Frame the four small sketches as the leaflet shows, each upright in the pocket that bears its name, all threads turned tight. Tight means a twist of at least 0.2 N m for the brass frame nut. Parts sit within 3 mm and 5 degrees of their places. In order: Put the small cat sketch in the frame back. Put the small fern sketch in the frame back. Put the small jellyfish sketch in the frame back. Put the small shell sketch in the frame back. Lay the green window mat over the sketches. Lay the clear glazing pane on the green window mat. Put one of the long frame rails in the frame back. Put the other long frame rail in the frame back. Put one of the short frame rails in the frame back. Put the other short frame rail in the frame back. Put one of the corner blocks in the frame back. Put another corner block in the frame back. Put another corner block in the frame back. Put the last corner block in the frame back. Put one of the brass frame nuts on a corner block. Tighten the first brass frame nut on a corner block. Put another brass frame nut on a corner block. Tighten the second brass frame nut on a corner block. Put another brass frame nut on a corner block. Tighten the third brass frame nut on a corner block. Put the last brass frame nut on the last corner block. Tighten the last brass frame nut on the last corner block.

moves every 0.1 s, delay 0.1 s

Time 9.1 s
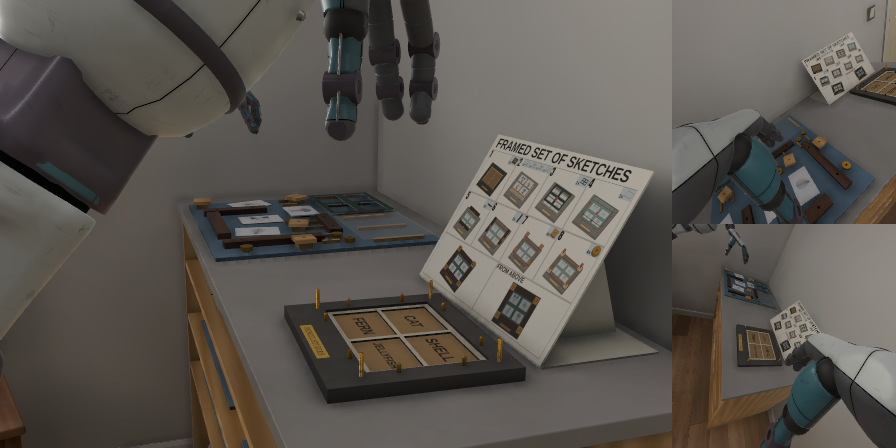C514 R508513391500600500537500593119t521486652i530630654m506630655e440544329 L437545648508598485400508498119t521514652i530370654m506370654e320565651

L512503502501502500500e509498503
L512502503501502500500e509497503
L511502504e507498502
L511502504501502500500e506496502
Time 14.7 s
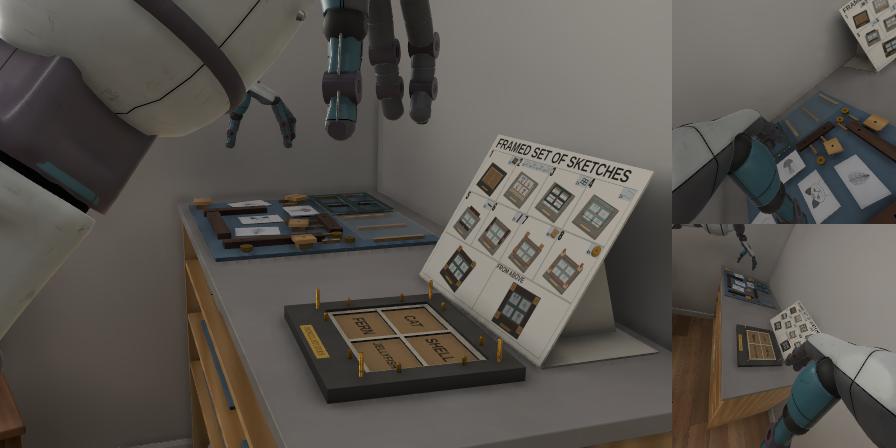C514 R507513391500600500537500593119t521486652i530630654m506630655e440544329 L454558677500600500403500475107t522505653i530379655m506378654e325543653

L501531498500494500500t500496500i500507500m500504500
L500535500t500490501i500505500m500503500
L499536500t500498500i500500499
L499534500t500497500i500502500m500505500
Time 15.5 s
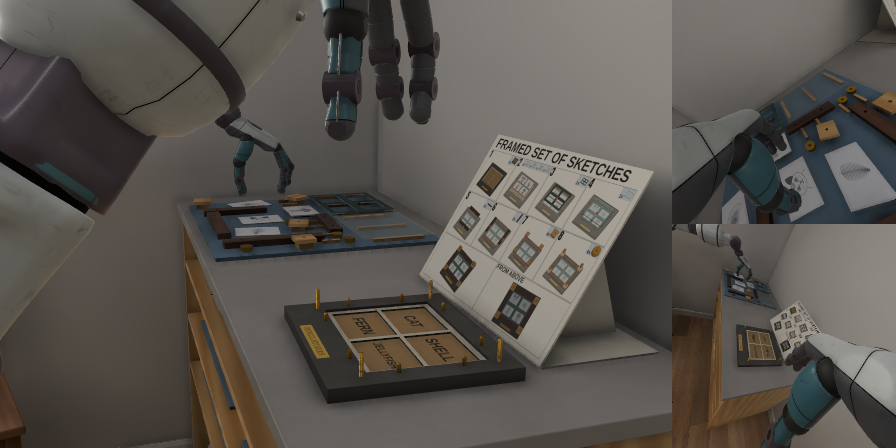C514 R507513391500600500537500593119t521486652i530630654m506630655e440544329 L454587676500600500405500470067t522481654i530397655m506391654e318548652

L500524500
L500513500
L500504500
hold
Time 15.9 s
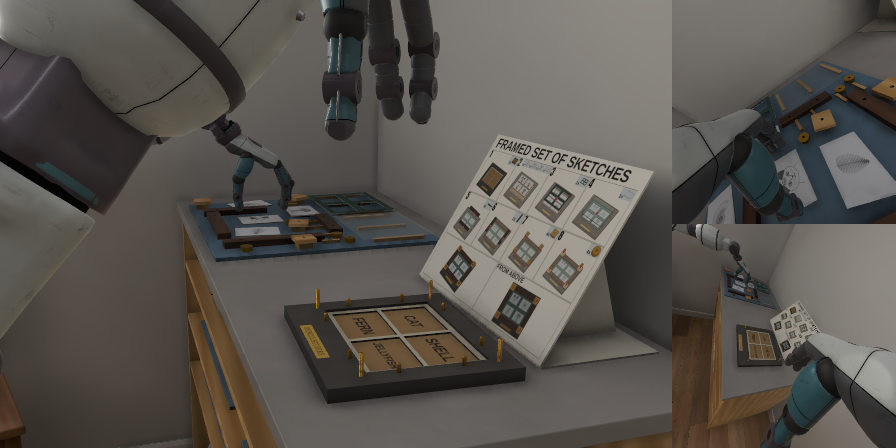C514 R507513391500600500537500593119t521486652i530630654m506630655e440544329 L454593676500600500405500470087t522495654i530388655m506388654e317548652

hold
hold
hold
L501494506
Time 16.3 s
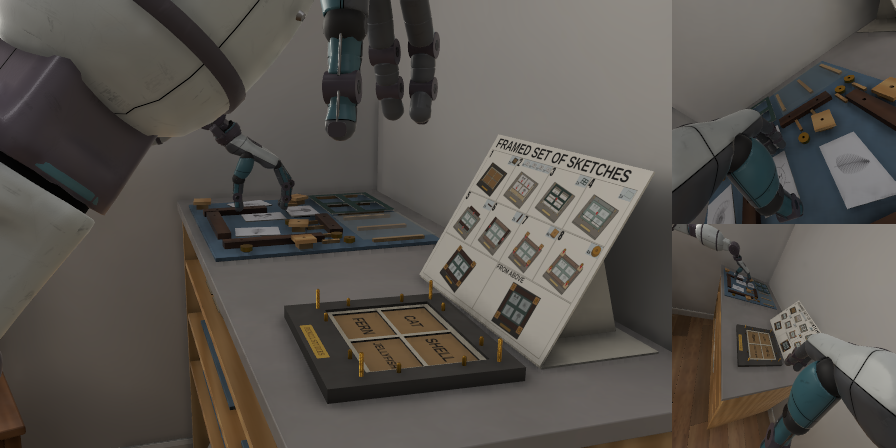C514 R507513391500600500537500593119t521486652i530630654m506630655e440544329 L454593676500600500405500470087t522495654i530388655m506388654e317548652

L503490513
L504496516
L503505515500501499500
L501506510
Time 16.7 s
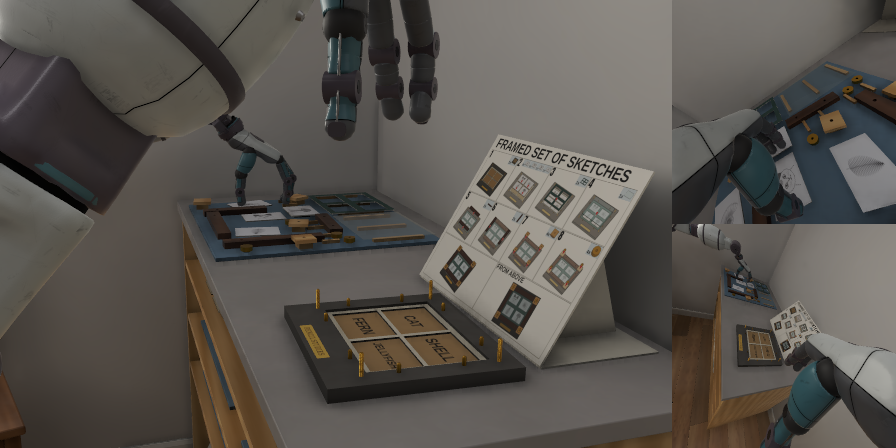C514 R507513391500600500537500593119t521486652i530630654m506630655e440544329 L456592682501600500404500471087t522495654i530388655m506388654e320548652

L500503504
hold
hold
L500501500
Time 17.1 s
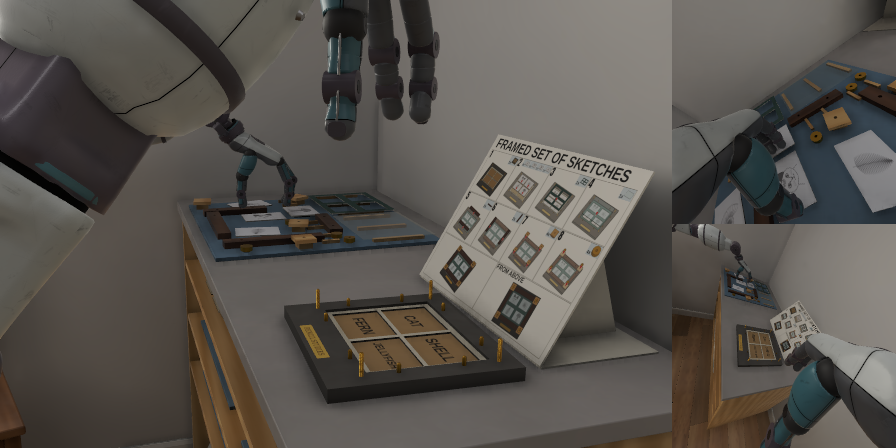C514 R507513391500600500537500593119t521486652i530630654m506630655e440544329 L456593683501600500404501471087t522495654i530388655m506388654e320548652

L500508500
L499516500
L499520500
L500518500
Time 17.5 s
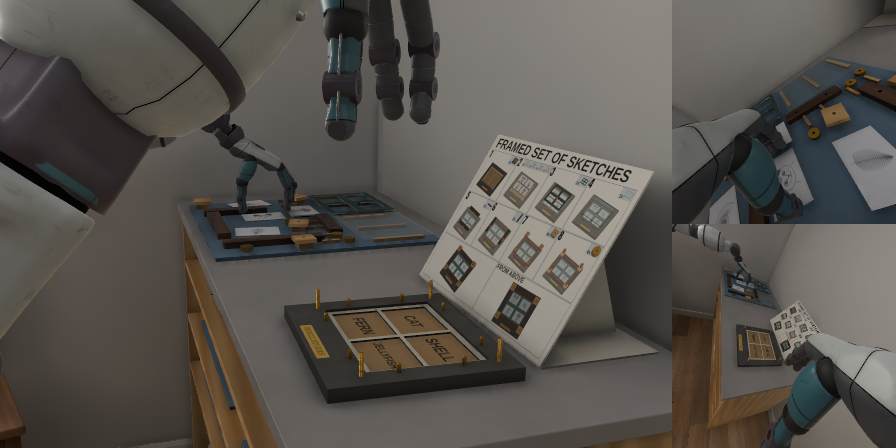C514 R507513391500600500537500593119t521486652i530630654m506630655e440544329 L456598683501600500404501471087t522495654i530388655m506388654e319549652

L501511500
L500504500
hold
L500502500
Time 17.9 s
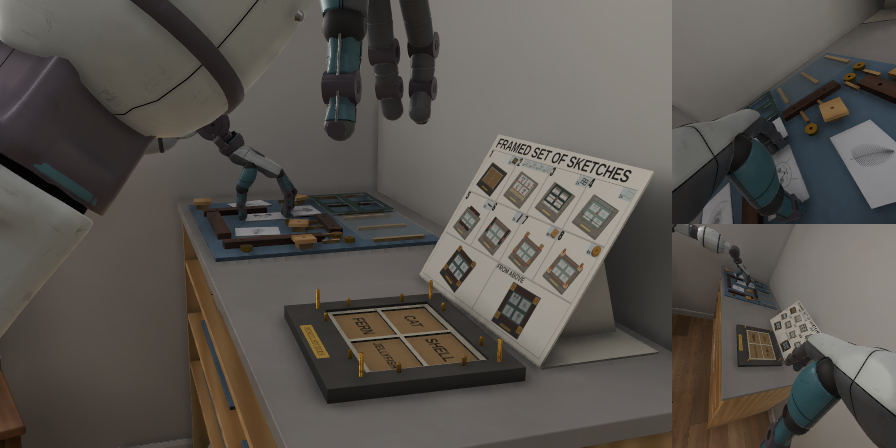C514 R507513391500600500537500593119t521486652i530630654m506630655e440544329 L456600683501600500404501471087t522496653i530388655m506388654e319549652

Lt500501499i500500499
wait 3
Lt500496500i500504500m500502500
Lt500492501i500507501m500505501
Li500507501
Lt500493500i500506500m500505500
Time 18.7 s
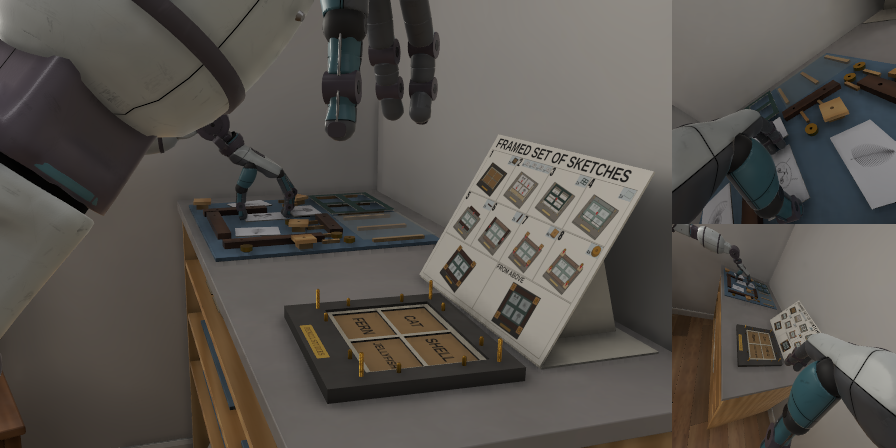C514 R507513391500600500537500593119t521486652i530630654m506630655e440544329 L456600683502600500404502471082t521493653i530392654m506390655e319549652

Lt500495500i500505500m500505500
L500502500t500496500i500505500m500505500
Lt500500501i500501500m500501500
Lt500496500i500502500
Lt500493500i500504500m500502500
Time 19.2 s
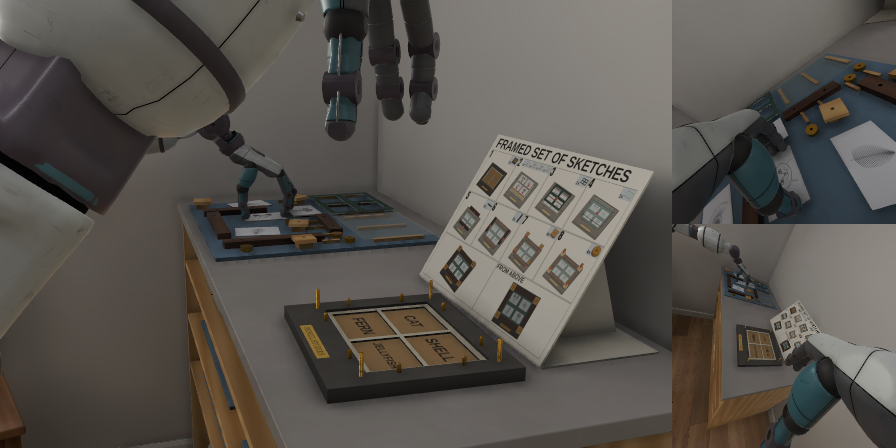C514 R507513391500600500537500593119t521486652i530630654m506630655e440544329 L456600683501600500404501471075t521489653i530396655m506392655e319549652

hold
hold
L500491500
L500481500
L501474497
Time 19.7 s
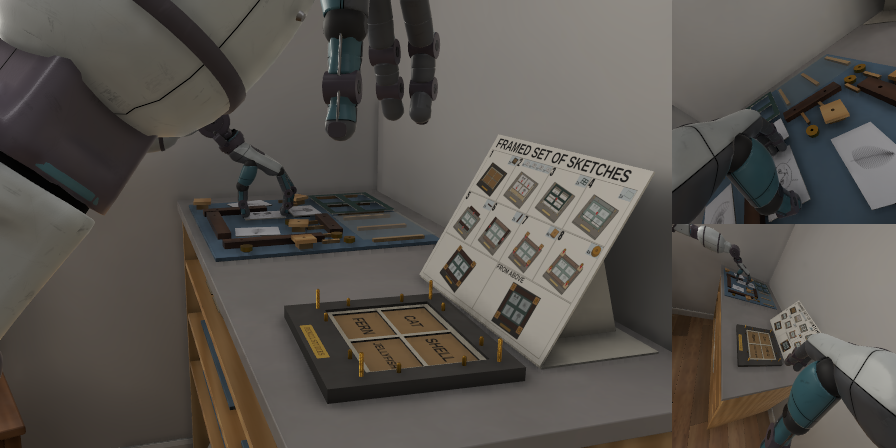C514 R507513391500600500537500593119t521486652i530630654m506630655e440544329 L456596683501600500404501471075t521489653i530396655m506392655e319549652

L502472494500502501500
L505473486500504501500
L510477476500506500500
L516486462500510500500
